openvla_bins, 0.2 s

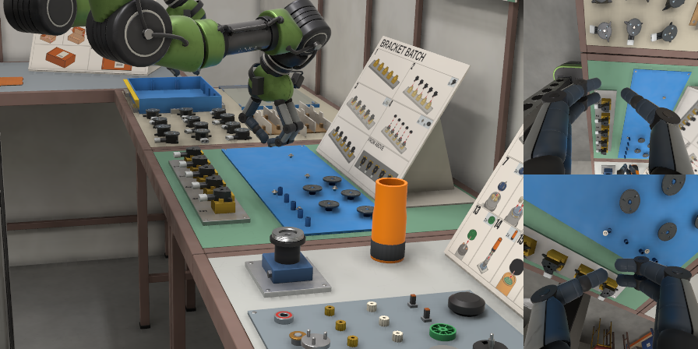R 14 -54 1618, -2 96 28, 78 19 -59, 9, tips 0 -12 126, 12 13 129, -12 14 129. L -169 -237 1945, -1 96 28, 98 -5 20, 28, tips 0 23 145, 12 -22 147, -12 -22 147. Base. Camera 1311, 2 -96 -28

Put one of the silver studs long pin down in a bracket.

141 124 133 128 115 124 35 128 125 129 128 130 129 128 130 129 128 128 128 128 128 128 56 128 128 128 128 128 128 128 128 128 128 128 128
